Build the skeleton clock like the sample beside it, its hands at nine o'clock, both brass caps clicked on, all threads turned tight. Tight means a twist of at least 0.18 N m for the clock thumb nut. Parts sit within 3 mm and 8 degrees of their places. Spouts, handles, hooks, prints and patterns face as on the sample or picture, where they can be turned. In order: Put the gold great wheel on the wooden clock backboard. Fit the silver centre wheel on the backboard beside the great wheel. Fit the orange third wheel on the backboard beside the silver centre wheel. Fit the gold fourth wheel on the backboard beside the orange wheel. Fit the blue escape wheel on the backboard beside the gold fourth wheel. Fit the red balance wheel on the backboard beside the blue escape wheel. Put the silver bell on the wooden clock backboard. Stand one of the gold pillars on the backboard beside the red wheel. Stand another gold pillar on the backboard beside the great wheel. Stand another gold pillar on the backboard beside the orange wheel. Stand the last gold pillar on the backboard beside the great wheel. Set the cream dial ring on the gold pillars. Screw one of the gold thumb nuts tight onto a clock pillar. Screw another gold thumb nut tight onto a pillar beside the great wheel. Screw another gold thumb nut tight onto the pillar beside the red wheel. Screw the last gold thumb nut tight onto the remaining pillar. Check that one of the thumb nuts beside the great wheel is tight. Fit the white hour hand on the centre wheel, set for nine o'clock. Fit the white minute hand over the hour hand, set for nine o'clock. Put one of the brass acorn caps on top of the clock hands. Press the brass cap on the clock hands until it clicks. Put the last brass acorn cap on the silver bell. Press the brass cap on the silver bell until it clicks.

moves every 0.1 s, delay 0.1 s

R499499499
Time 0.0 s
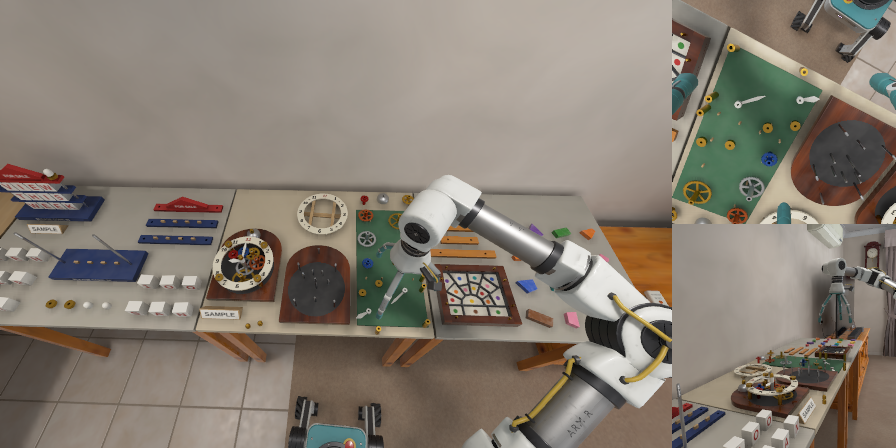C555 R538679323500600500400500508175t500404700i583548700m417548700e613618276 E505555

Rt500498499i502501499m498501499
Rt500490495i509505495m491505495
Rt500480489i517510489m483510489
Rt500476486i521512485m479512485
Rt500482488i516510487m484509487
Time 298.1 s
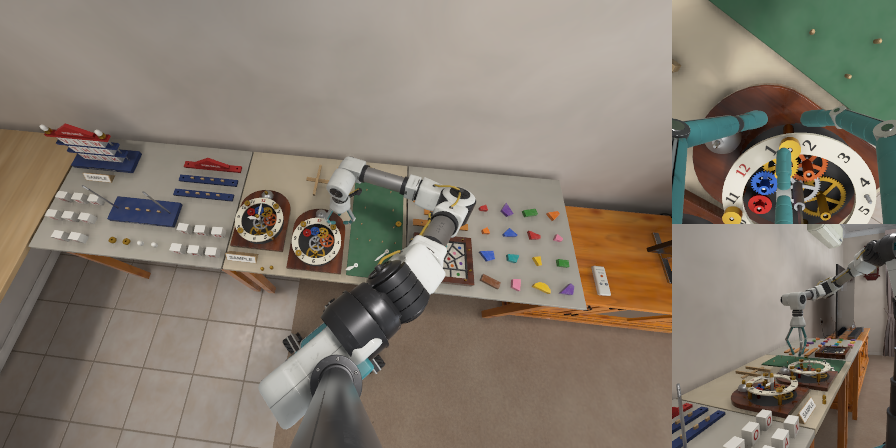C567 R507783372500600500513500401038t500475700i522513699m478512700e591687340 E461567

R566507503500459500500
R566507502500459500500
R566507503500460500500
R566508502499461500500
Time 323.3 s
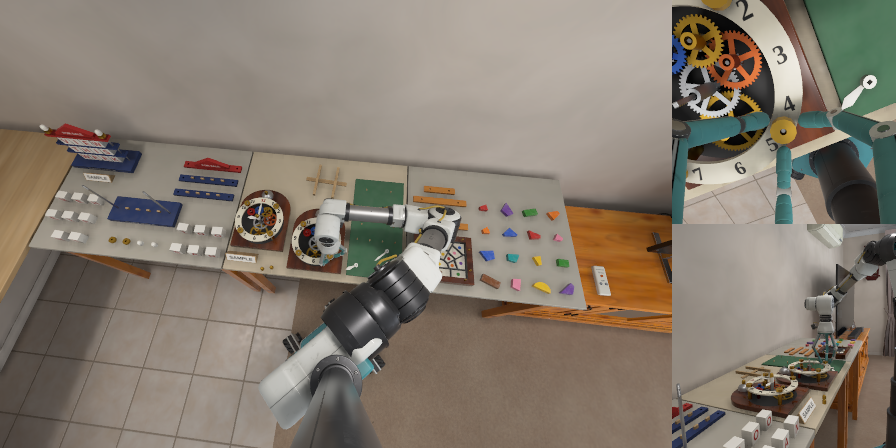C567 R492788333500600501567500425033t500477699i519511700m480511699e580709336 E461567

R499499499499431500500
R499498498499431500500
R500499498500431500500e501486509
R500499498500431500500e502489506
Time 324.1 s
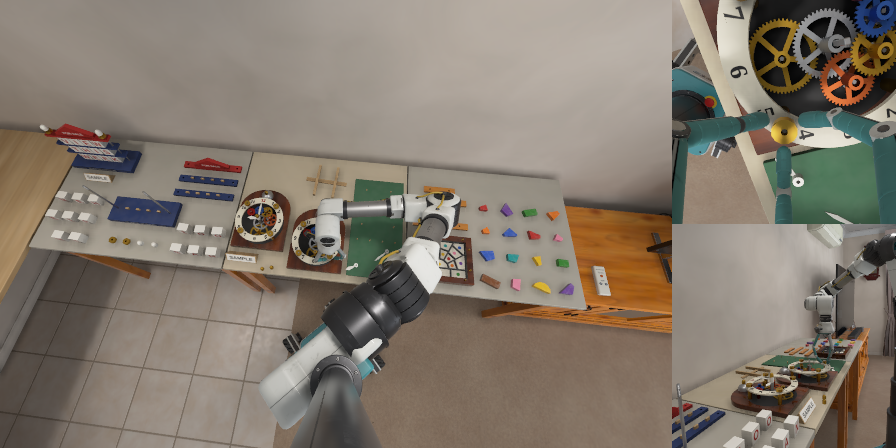C567 R492788333500600500572500570033t500477699i519511700m480511699e579701342 E461567

R500498498500431500500
R500498499499431500500
R499499498499430500500
R499499499500432500500
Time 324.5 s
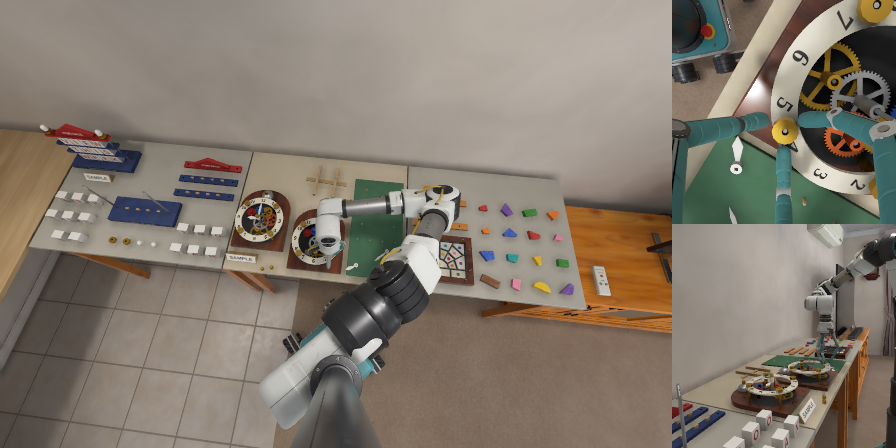C567 R492788333500600500483500599033t500477699i519511700m480511699e577696346 E461567

R500499499500450500500
R500499499500473500500
hold
hold
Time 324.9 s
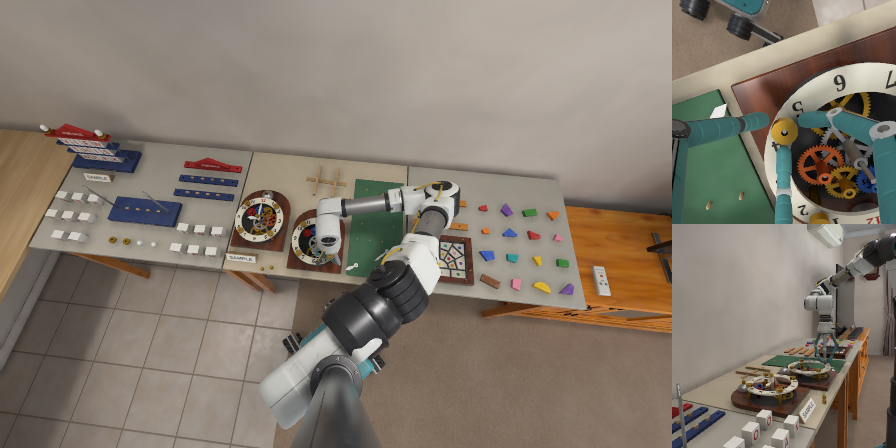C567 R492788333500600500442500581033t500477699i519511700m480511699e577695348 E461567

hold
R500498498500502500500i499499500m501500500
R500498498500503500500t500504500i496497500m504498500
R500499498500505500500
R499499499501506500500i496497500m504498500
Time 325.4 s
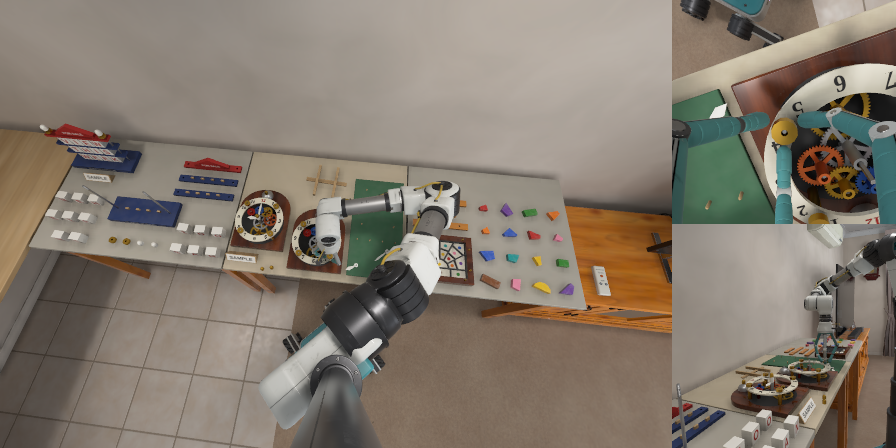C567 R492788333500600500443500582028t500479699i517510700m482510699e577695347 E461567

R499499499501510500500t500504500i496498500m504498500
R499499499500516500500i495498500
R500499498500534500500t500504501i499501500m499500500
R500499499500552500500t500502499i495498498m504497498
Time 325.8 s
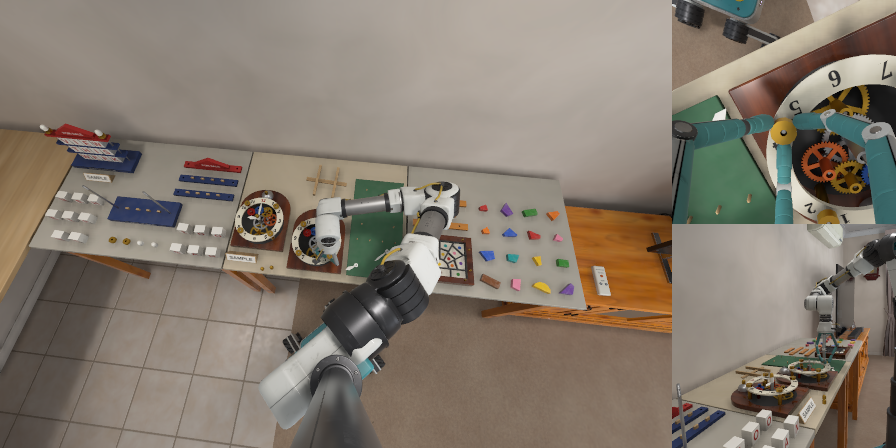C567 R492788333500600500453500588022t500482699i515508700m485509700e577695347 E461567

R500499499500565500500t500506498i488495496m511492496
R500499499500569500500t500511495i480491492m518488493
R500499498500570500500t500512496i480491492
R500499498500570500500i480492492
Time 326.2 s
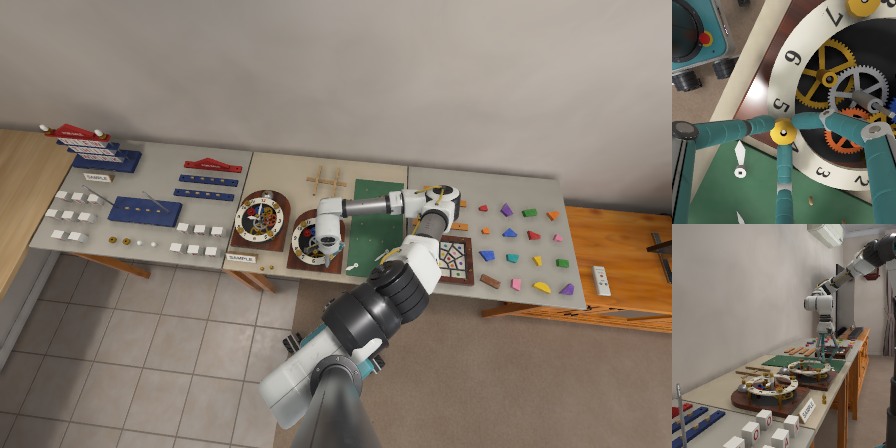C567 R492788333500600500533500594020t500484699i515506699m486509699e578699344 E461567

R500499498500570500500e505512488
R500499498500570500500i480493493
R500499497500570500500i480494493
R500498497500570500500
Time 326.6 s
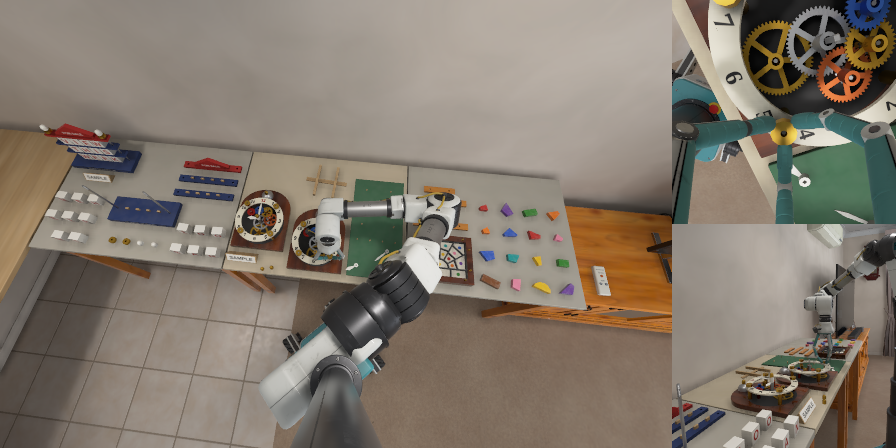C567 R492788333500600500589500545019t500485698i515506699m486509699e579702341 E461567

R499498497500570500500
R499499497500570500500
R499499497500570500500
R499499497500570500500
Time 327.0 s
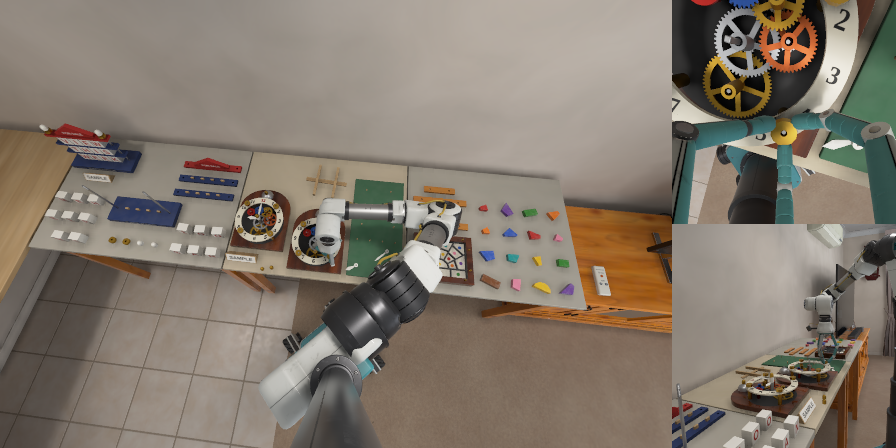C567 R492788333500600500592500461019t500485698i514507699m486509699e580707337 E461567

R499498497500570500500
R498498497500570500500i480495493m517488493e502521478
R498499497500570500500
R498499498500570500500
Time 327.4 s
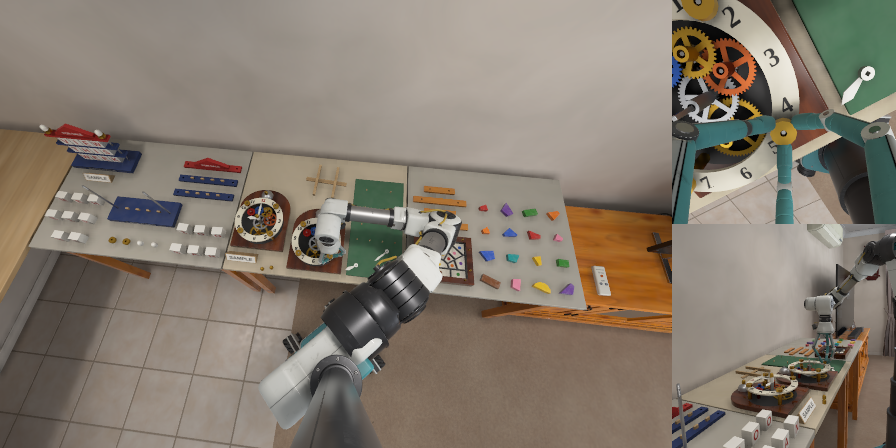C567 R492788333500600500518500402020t500484699i514507699m486509699e580716328 E461567

R498498498501570500500
R498498498501570500500
R498499498500570500500i482491493m516489493e497518477
R499499499500570500500
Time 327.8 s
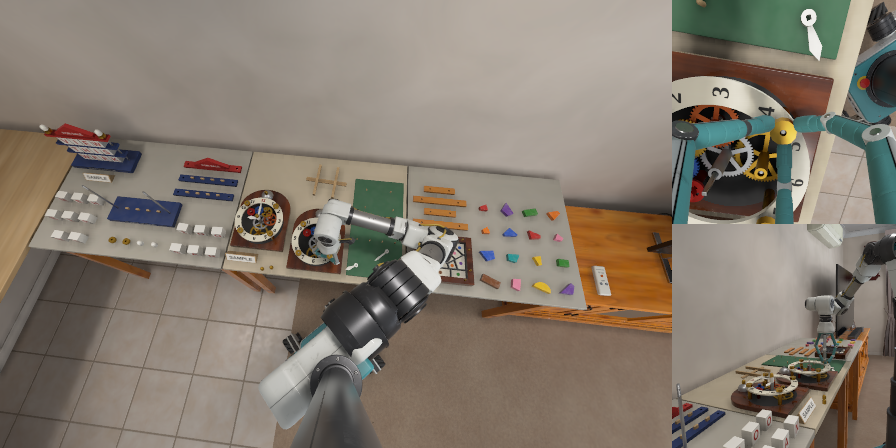C567 R492788333500600500437500423019t500484699i512509699m486509699e579725318 E461567

R499498499500570500500
R499498499500568500500
R499499499500561500500t500508497i489494496m511493496
R499499499501552499500i489493496e485523464
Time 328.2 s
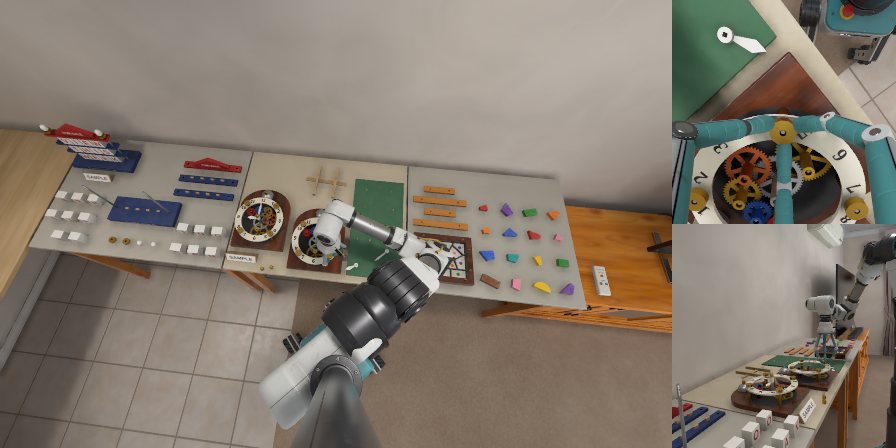C567 R491788333499600500400499497019t500484699i512509699m486508699e575734307 E461567

R499498499501545499500m512492496e476528453
R500498499501532499500m511493496e477524457
R500499498500517500500
Rt500510497i487493495m512492495
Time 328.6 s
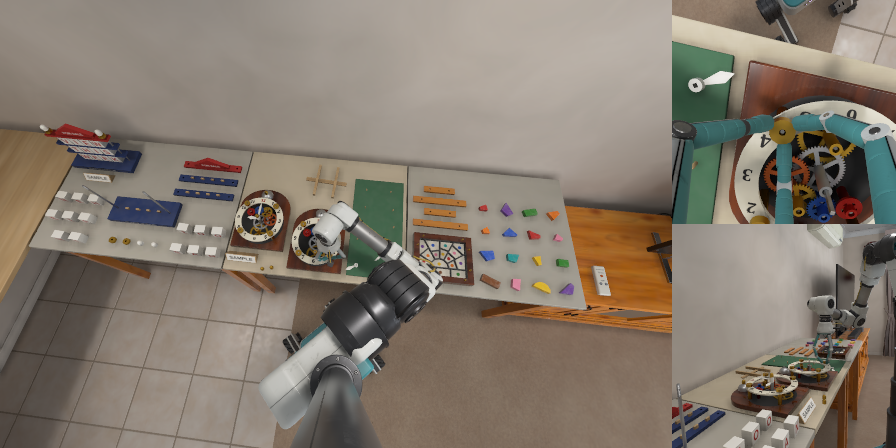C567 R491788334500600500411500546020t500483698i513508699m486509699e567742294 E461567

Rt500509498i488493496
Rt500508498i489493496m511492496
Rt500507498i491494497m509493497
R500498498500497500500t500503499i496497499m504497499
R500498498500494500500t500499500i500501500m500501500
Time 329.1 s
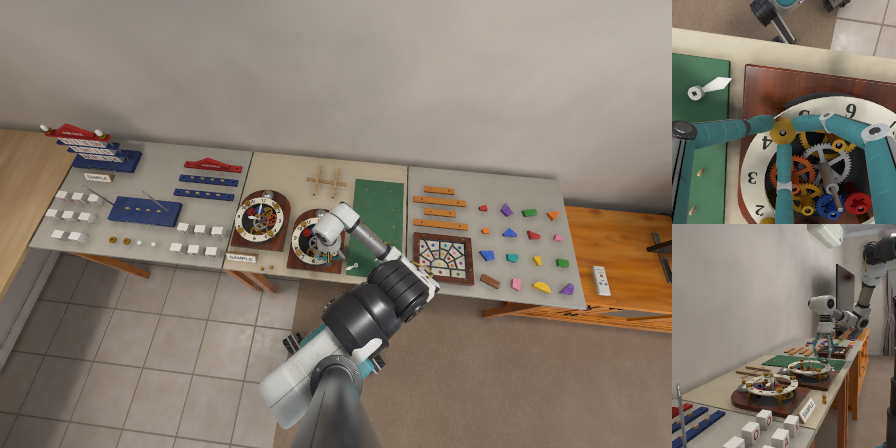C567 R492789334500600500412500548020t500483699i513508699m486509699e568742293 E461567

R500499499500487500500i501501500m499501500
R500499499500479500500t500498500i502501500
R500499499500464500500t500498500i502500500m499501500
R500499499500448500500t500497500i502500500m498501500
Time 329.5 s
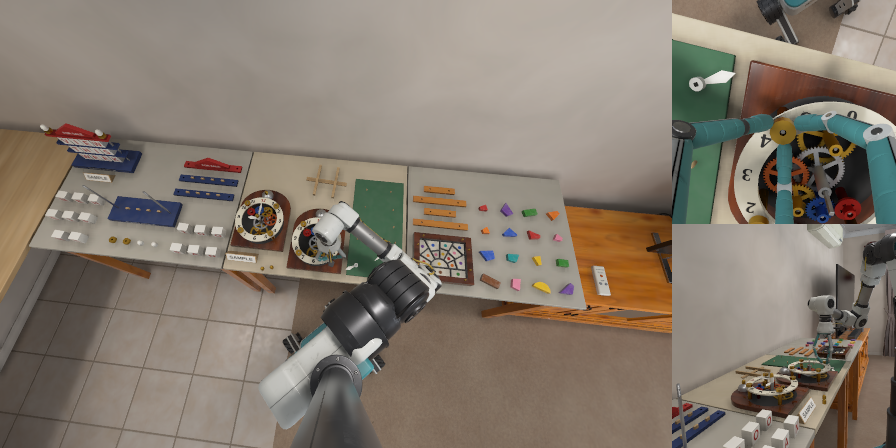C567 R492788334500600500406500535024t500481699i515510700m484510699e569741296 E461567

R500499499500437500500t500499500i502501500m498501500
R499499499500432500500t500499500i504502500m498501500e524462552
R500499499500432500500m498501500e521458553
R500499499500432500500t500499501
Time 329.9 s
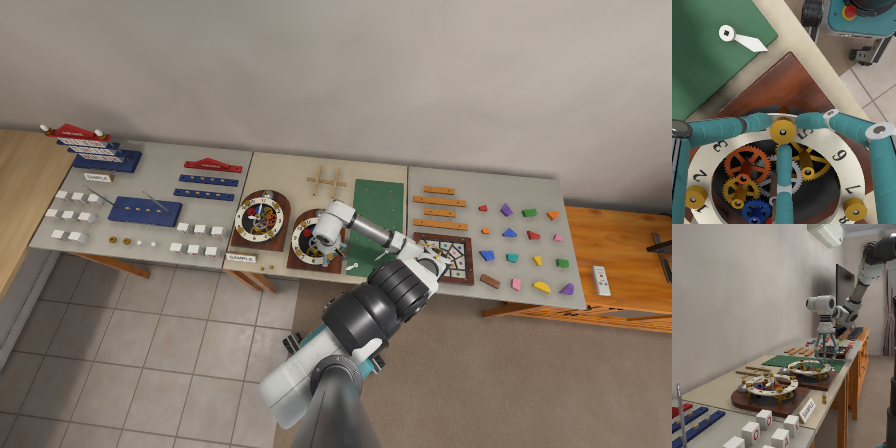C567 R491788334500600500411500455030t500479699i518511700m482511700e578727316 E461567

R501499498499432500500t500499501
R500498498499432500500
R500498498499432500500t500499500
R500499499500432500500
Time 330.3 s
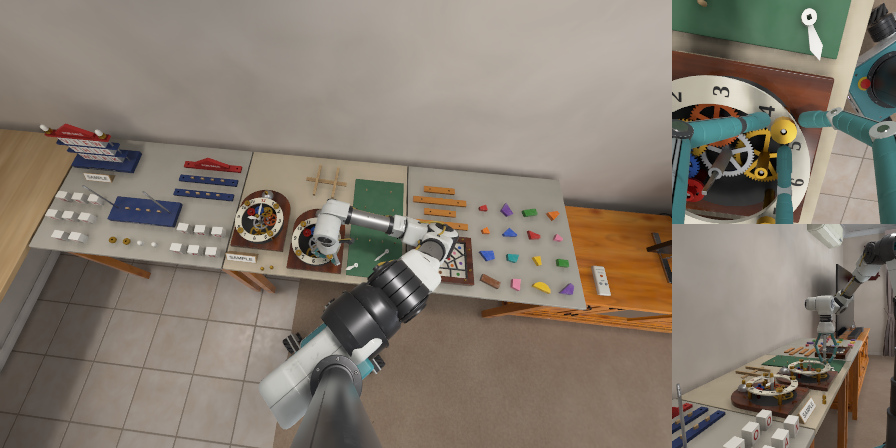C567 R492788333500600500475500403032t500478700i520512700m481512700e580717328 E461567

R500499499500431500500
R500499499500431500500
R499499498499431500500
R499499498499432500500
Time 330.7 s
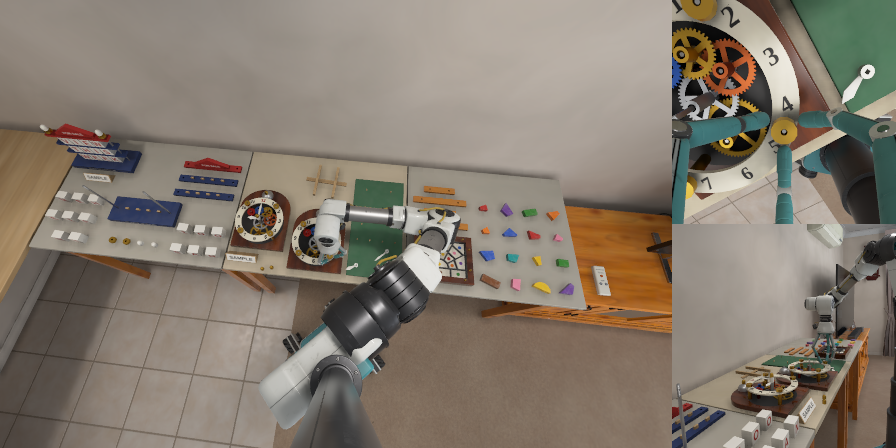C567 R492788333501600500557500418033t500477700i520512700m481512700e580709336 E461567

R500499499499432500500
R500498499500432501500
R500498499500431500500e502486509
R500499498500431500500
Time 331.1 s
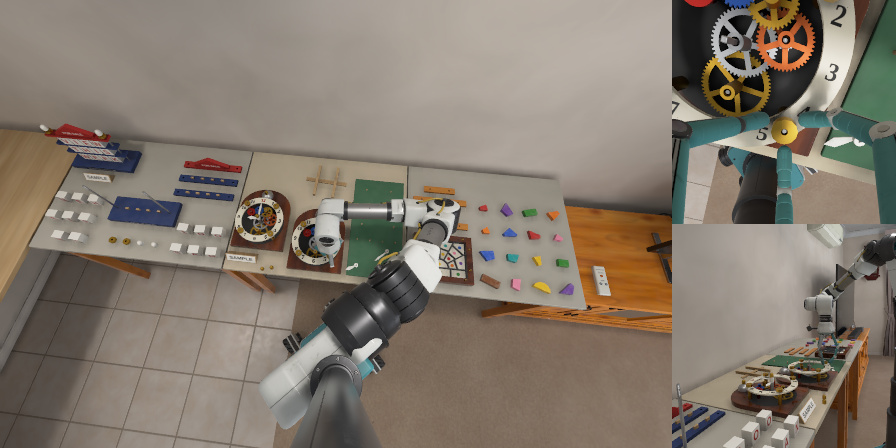C567 R492788333500600500597500478033t500477700i520512700m481512700e579705340 E461567

R500499498500431500500e501490506
R500499499500431500500
R499499499500431500500
R500499499500432500500
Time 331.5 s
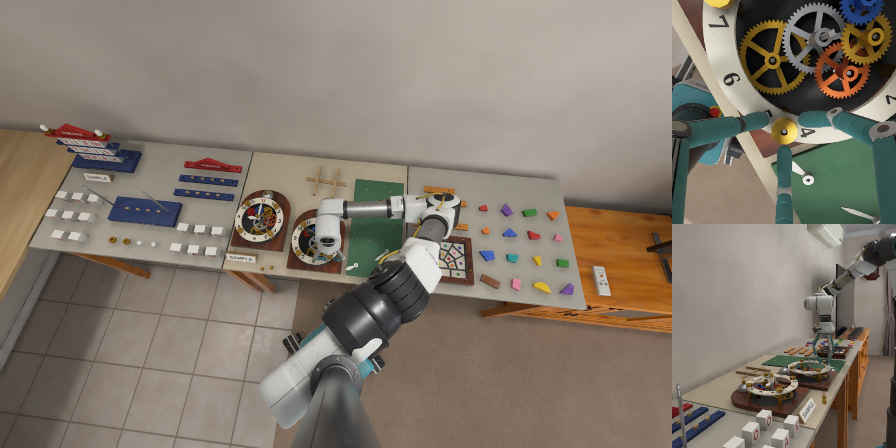C567 R492788333500600500574500568033t500477700i520512700m481512700e578701343 E461567

R500499498500432500500
R500498498499432500500
R499498498499431500500
R499499499500433500500
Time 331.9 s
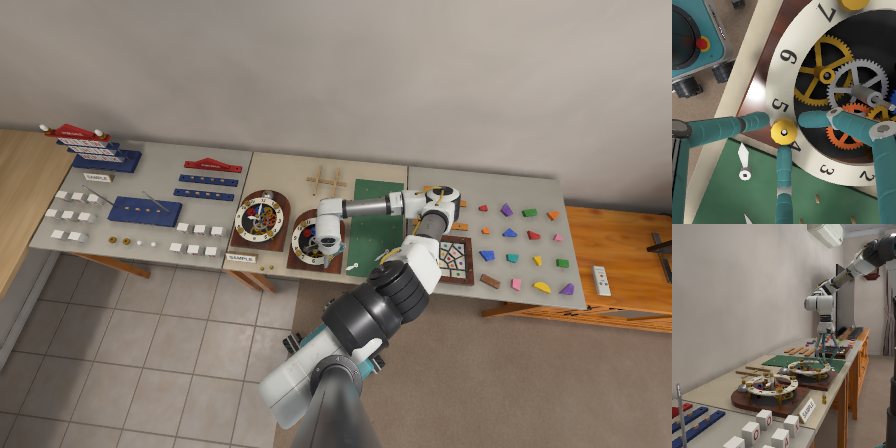C567 R492788333500600500498500600033t500477700i520512700m481512700e577697346 E461567

R500499499500450500500
hold
R500499499500491500500
hold
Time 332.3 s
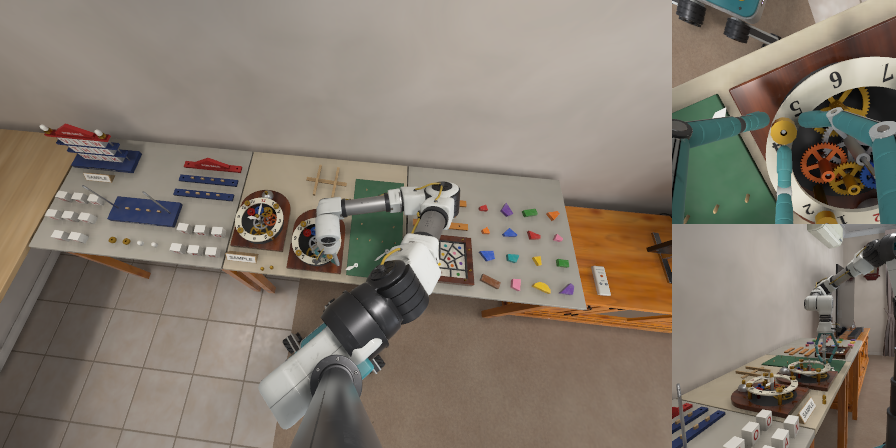C567 R492788333500600500447500585033t500477700i520512700m481512700e577695347 E461567

hold
R500499498500502500500t500502500i498499500m501499500
R500499498500503500500t500505500i495497500m504497500
R500499498500505500500t500505500
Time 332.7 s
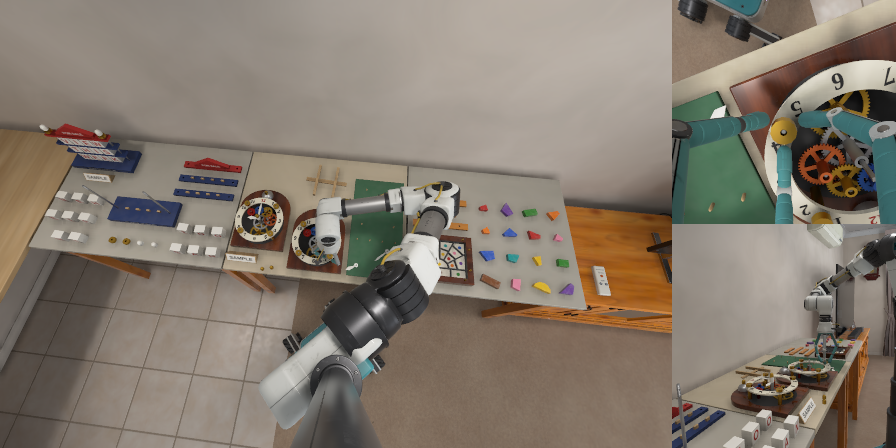C567 R492788333500600500446500584031t500478700i519511700m481511700e577695347 E461567

R499499499500506500500t500505500i495497500m504497500
R499499499500509500500t500505500i495497500m505497500
R499499499500516500500t500501500i499500500m501500500
R500499499501534500500t500505498i493496497m507496497
